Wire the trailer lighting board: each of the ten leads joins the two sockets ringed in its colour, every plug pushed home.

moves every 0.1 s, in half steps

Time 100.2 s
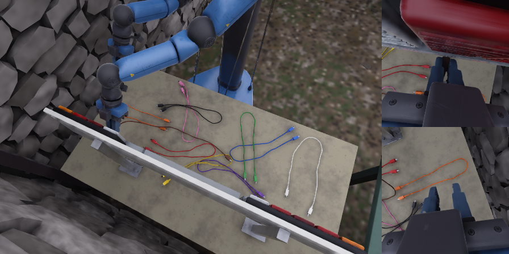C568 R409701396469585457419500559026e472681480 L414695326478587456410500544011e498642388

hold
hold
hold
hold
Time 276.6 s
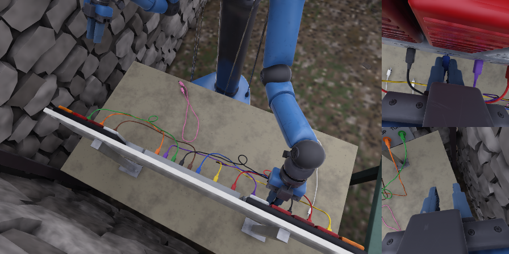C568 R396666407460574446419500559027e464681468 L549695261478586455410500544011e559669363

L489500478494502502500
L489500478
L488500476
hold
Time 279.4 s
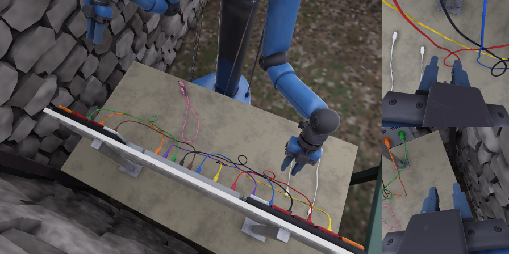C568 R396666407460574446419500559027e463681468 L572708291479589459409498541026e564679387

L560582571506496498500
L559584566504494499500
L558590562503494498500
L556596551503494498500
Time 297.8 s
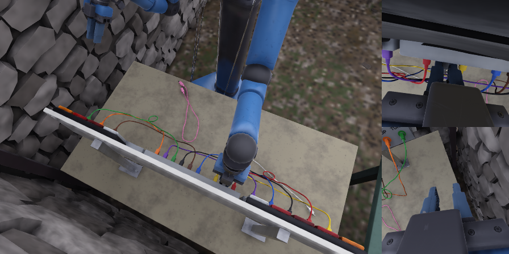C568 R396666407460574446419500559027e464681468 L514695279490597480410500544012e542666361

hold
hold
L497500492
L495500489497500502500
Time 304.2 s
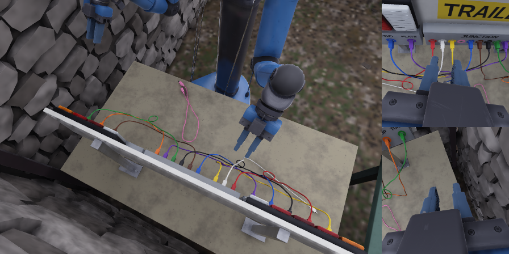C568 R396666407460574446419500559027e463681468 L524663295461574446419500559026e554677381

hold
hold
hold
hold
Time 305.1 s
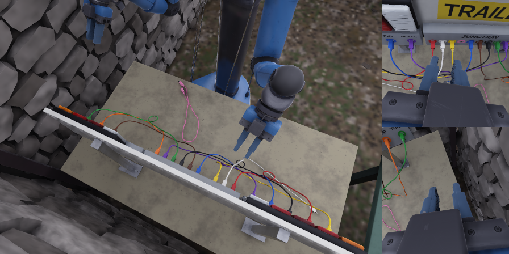C568 R396666407460574446419500559027e463681468 L524663295461575446419500559026e554677381

R500504500 L500502500
R500514500e499516498 L500514500e500516500
R501530502e496534498 L500532500e500534500
R500544500e500544500 L500546500e501544502
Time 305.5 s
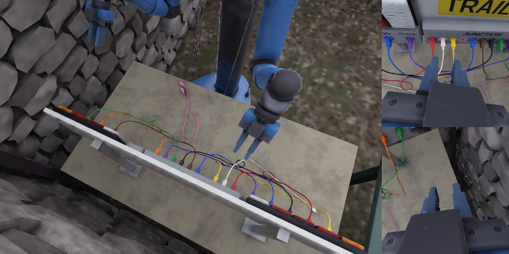C568 R396670407460574446419500559027e464685469 L524667295461574446419500559026e554681381

R499552498e508544504 L500552500e501546509
R500550500e506542505 L500548500e502544506
R501542502e501542502 L500540500e501542502
R501540502e499542498 L500540500e500542500
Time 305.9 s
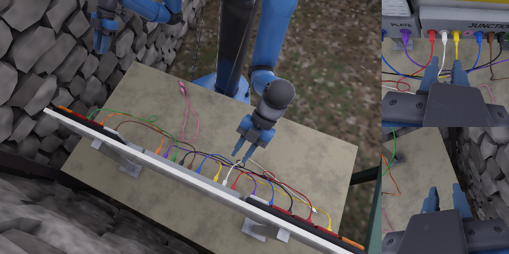C568 R396682407460574446419500559027e465695469 L524679295461574446419500559026e554691382

R500540500e497542500 L500540500e500542500
R500536500e495540496 L500536500e500540497
R500524500e487538492 L500524500e500536490
R500510500
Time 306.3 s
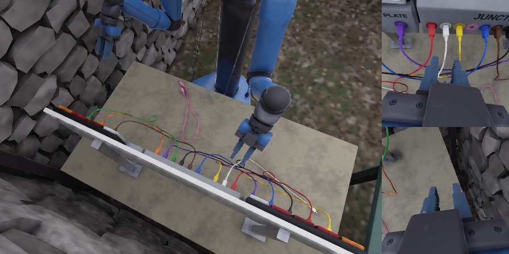C568 R396688407460574446419500559027e464704469 L524686295461574446419500559026e554699381

hold
hold
hold
hold
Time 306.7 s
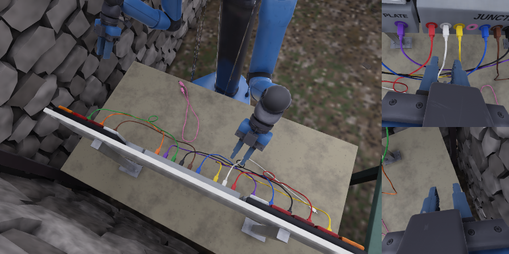C568 R396688407460574446419500559027e463704468 L524686295461574446419500559026e554700381

L515516504501496502505
L535532507504492499500
L559554515506486498500
L583574520509482499500
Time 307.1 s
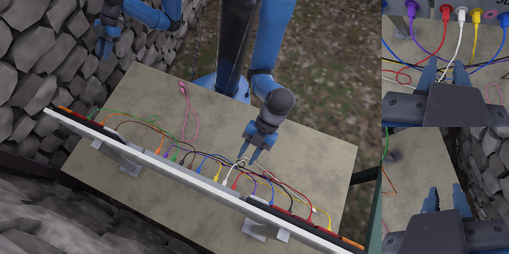C568 R396688407460574446419500559027e464704468 L531692296464576446416499554031e556702387

L592584523512478499500
L595586524510476498500
L595588524510476498500
L594588522512476496500
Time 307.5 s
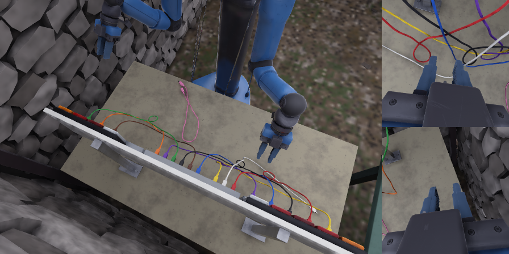C568 R396688407460574446419500559027e464704468 L552711301474581447408496539031e559704401

L595588521512476496500
L596588518509474496500
L597588513509472496500
L597588505509472496500
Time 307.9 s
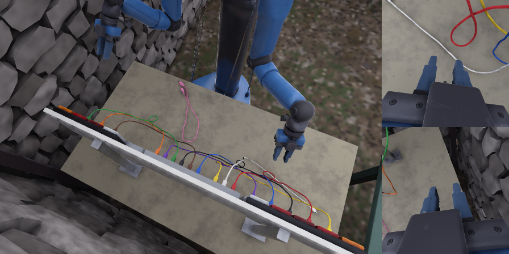C568 R396688407460574446419500559027e464704468 L576733306487586450402495517031e559704408

L596584491508472497500
L595580472506470498500
L588570445506470498500
L578558420504468499500
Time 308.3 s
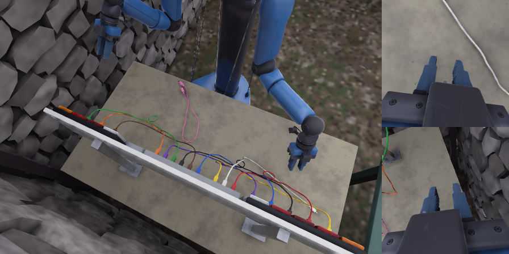C568 R396688407460574446419500559027e464704468 L595750297498588453400495495031e562704400

L565538398503468498500
L549520385501468494500
L529504377497468492500
L508494379494470495500
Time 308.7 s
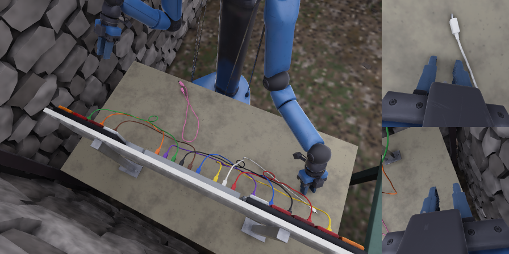C568 R396688407460574446419500559027e464704468 L605755273512588454404498472031e570698378

L496490407494478495500
L492490440495486496500
L493492469
L498494490499498498500
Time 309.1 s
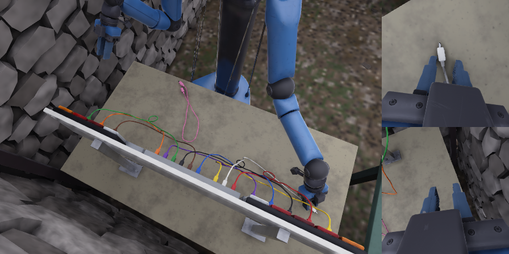C568 R396688407460574446419500559027e464704468 L604754262518587454407500463031e571692365

hold
L499498498
hold
L507498493498494501500
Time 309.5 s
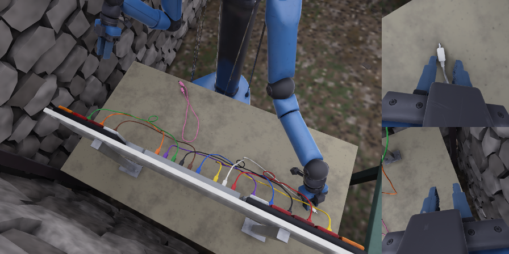C568 R396688407460574446419500559027e464704468 L604754262519587454407500462031e571692365

L514500488498486501500
L515510487500486500500
L512520489500490500500
L507516495500494500500
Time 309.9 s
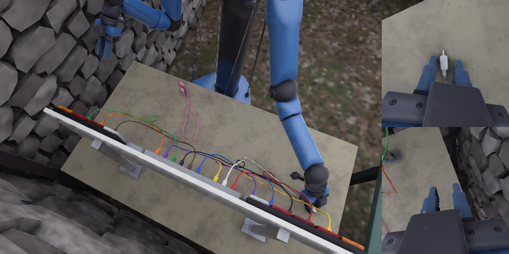C568 R396688407460574446419500559027e464704468 L607757259522587455411499454031e572689361

L503510498500496500469
hold
hold
hold
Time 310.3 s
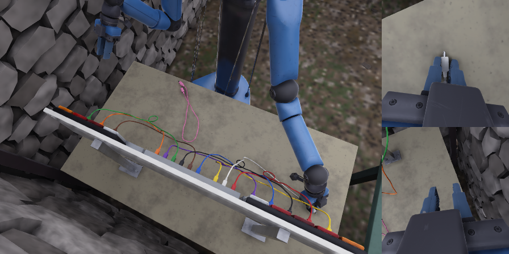C568 R396688407460574446419500559027e464704468 L607758259523587456412499453017e572688360

hold
hold
hold
hold
L499492513501504502500
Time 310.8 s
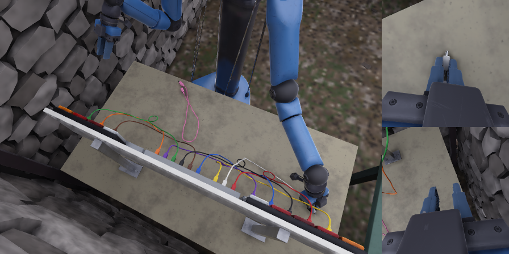C568 R396688407460574446419500559027e464704468 L607758259523587456411499453012e572688360

L499482530502508503500
L499480564505514507500
L493480598507518510500
L479486615507520510500
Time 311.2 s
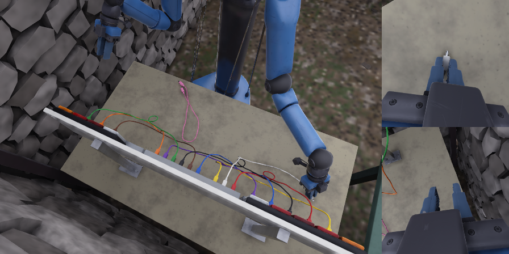C568 R396688407460574446419500559027e464704468 L606753275513589457407496463012e571696373

L462490617507520507500
L445488612510518503500
L430484606510518500500
L418480595509516499500
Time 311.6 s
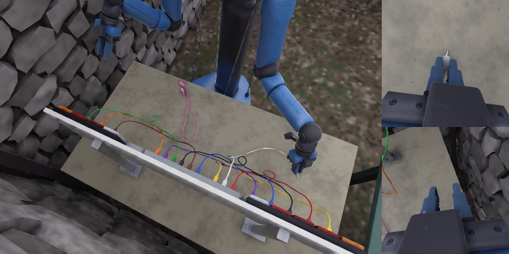C568 R396688407460574446419500559027e464704468 L593750299506592461403496477012e564703395

L411476585509516499500
L402472576510516500500
L397468570508516501500
L396466561506518501500
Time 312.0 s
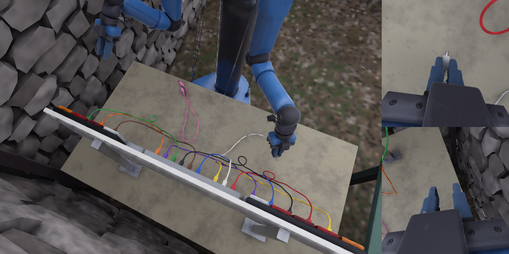C568 R396688407460574446419500559027e464704468 L572743316502594466401498488012e558704411

L393462553506518501500
L389456547504518499500
L387454538503518500500
L387452531500518503500
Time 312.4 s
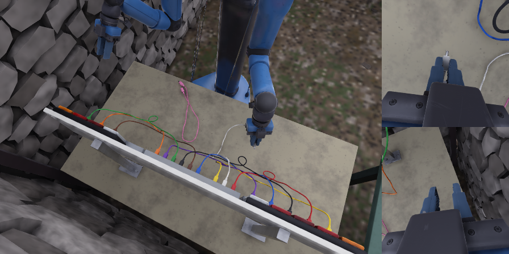C568 R396688407460574446419500559027e464704468 L548734325498595468400498501011e559704419

L385450525498518504500
L383448519498518504500
L383448514495516503500
L380448511495516503500
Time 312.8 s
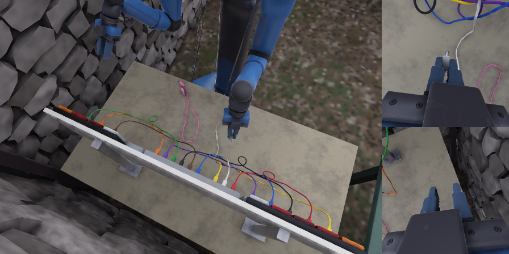C568 R396688407460574446419500559027e464704468 L523722329492593465401497514011e560704414

L381448508493516505500
L381446505492516506500
L381446505492516506500
L382446502491514504500
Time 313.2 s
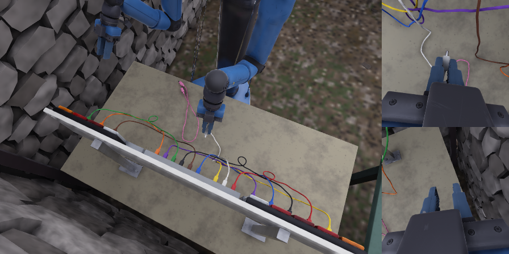C568 R396688407460574446419500559027e464704468 L497711331485591461404496526011e552704403

L381446498491514504500
L382448495492514503500
L382450492492512503500
L382456488492512503500
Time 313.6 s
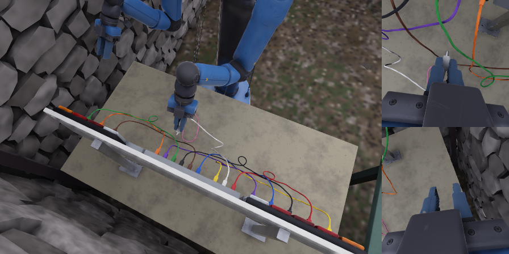C568 R396688407460574446419500559027e464704468 L471700329480588457406496535011e535700392

L384462481493512500500
L388470469494512499500
L398480459496510498500
L426492461496508498500
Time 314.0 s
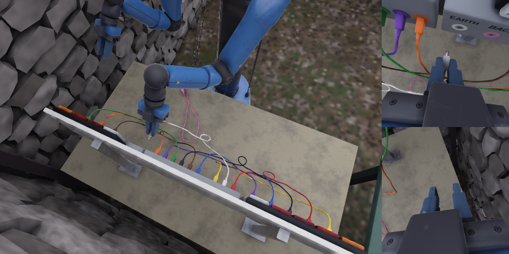C568 R396688407460574446419500559027e464704469 L450695323478587456409499542011e517691384

L458500471
L484502484497502500500
hold
hold
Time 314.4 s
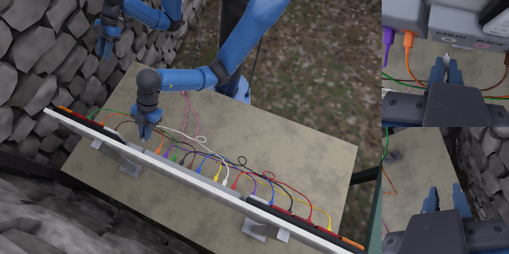C568 R396688407460574446419500559027e464704468 L444695319478586454410500544011e514688382

hold
hold
hold
hold
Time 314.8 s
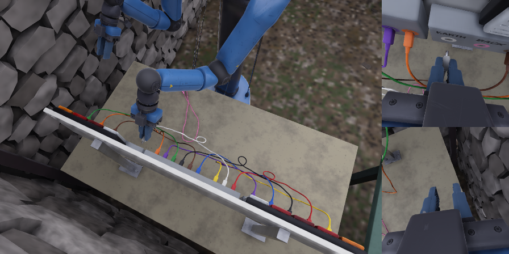C568 R396688407460574446419500559027e464704469 L444695319478586454410500544011e514688382

hold
hold
hold
L496500491
L493500483
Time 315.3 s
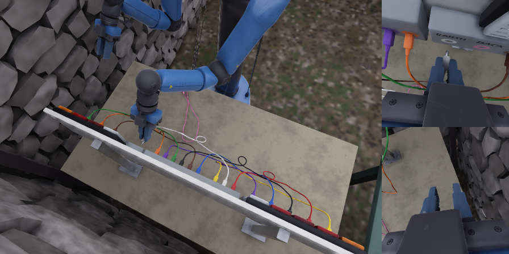C568 R396688407460574446419500559027e464704468 L444695318478586454410501544011e513688381

L492500481
L493498483
L495500486
L494498487
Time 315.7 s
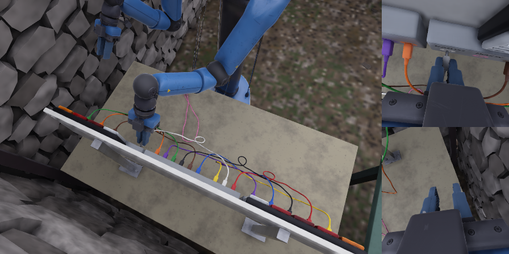C568 R396688407460574446419500559027e464704468 L442695315478586454410500544011e512686379

L494498487
L493498483
R499500498 L492502481498500501500
L491502480497500502500
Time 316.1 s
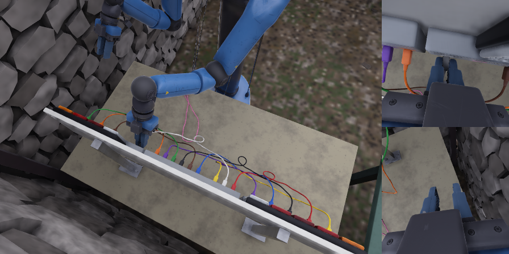C568 R396688407460574446419500559027e464704469 L441695313478587455410500544011e511684378

L489502478495500503500
L486502473
hold
L488502472
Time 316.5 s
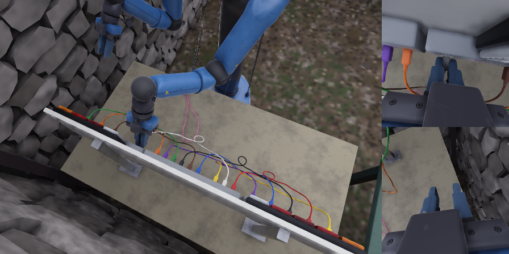C568 R397688408460574446419500559027e464704469 L441695313479587455410500544011e510684377

hold
hold
L493502483495502503500
L497500492498502501500
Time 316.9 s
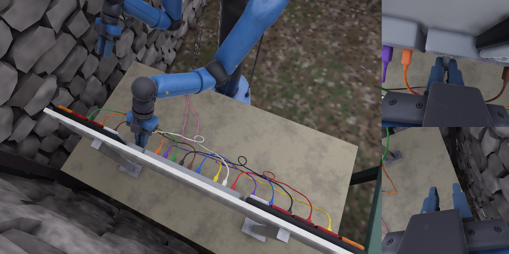C568 R396688408460574446419500559027e464704468 L441695313478587455410500544011e511684377

L499500498
L500500500498500501500
L499500498
L497500495498500501510
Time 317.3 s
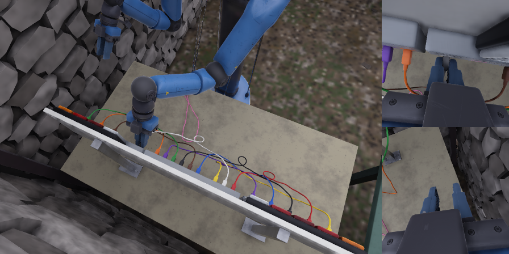C568 R396688407460574446419500559027e463704468 L441695313478587455410500544011e511685378

L498500494498500501508
hold
hold
hold
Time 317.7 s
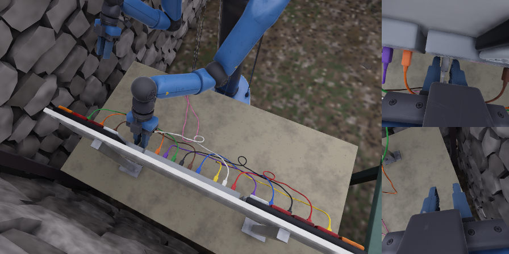C568 R396688407460574446419500559027e464704468 L441695312478586455410500544019e511684378

L500500500500500500500
L501496504
L503480508
L506460515500502500507
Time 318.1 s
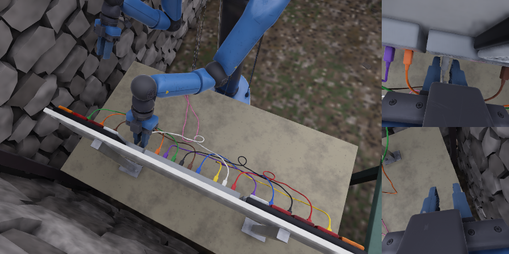C568 R396688407460574446419500559027e463704468 L442692313478586455410500544019e511684377

L514440534500508500500
L522436553500518500500
L527480576499540498500
L528536595499558498500
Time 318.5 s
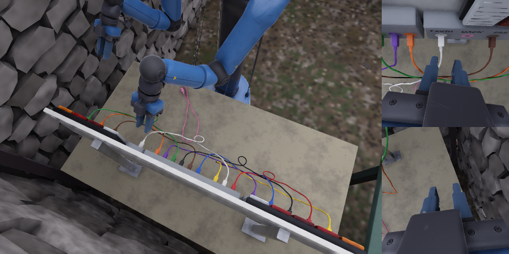C568 R396688407460574446419500559027e463704468 L446685327469586460422501563026e512686380

L529568604500562497500
L528576605500560497500
L528578605502558496500
L528578605502556496500
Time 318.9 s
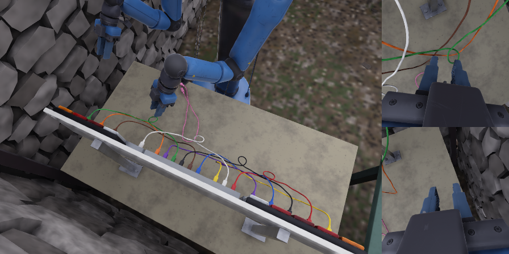C568 R396688407460574446419500559027e463704468 L452699347457587475453502588026e530698393

L528578605502554499500
L529578604502554499500
L530576606502554499500
L530576606502554499500
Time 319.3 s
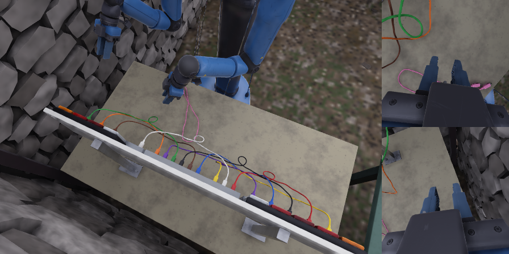C568 R396688407460574446419500559027e463704468 L459718373452588497497502600026e548704404

L531574603502554499500
L531576603503554500500
L532576605503554500500
L534576603503554500500
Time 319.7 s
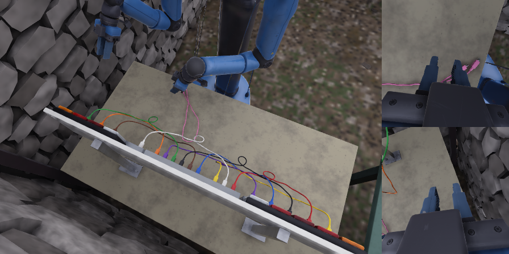C568 R396688407460574446419500559027e463704468 L465735396455588518538501593026e563704411

L535574598503552500500
L532570590502548503500
L524554569502536503500
L516534543501524502500
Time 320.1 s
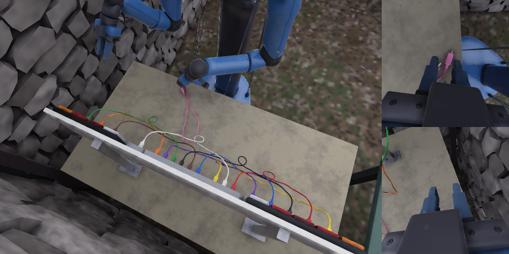C568 R396688407460574446419500559027e463704468 L472748413462587532565500576026e571703413

L508516521500512500500
hold
hold
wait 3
L499498498
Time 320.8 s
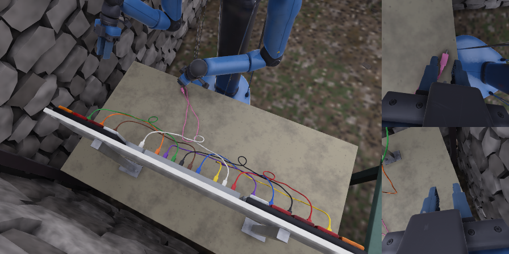C568 R396688407460574446419500559027e464704468 L472749415463587533567500574026e572703413

hold
hold
hold
L496506501500518500500
L492512503500536500500
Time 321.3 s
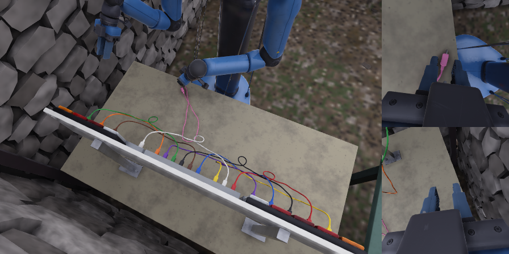C568 R396688407460574446419500559027e463704468 L472750415465587535571501570026e570704413

L492518503502538499500
L494522502502532499500
L496524501500524500500
L497524500498518501500
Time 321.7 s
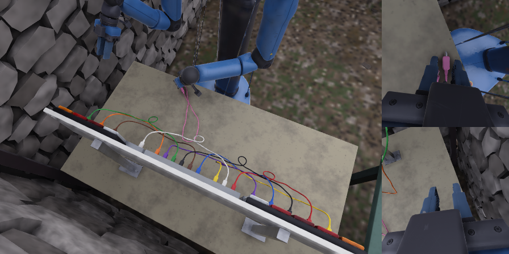C568 R396688407460574446419500559027e463704468 L470755415475587543586500551026e562704411

L500520500500510500500
L500514500500504500474
L500508500
hold
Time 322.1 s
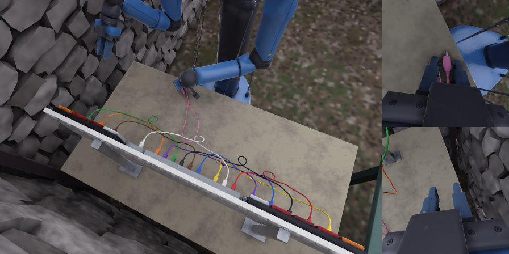C568 R396688407460574446419500559027e463704468 L470758415477587544588500547026e561704410

hold
hold
hold
hold
hold
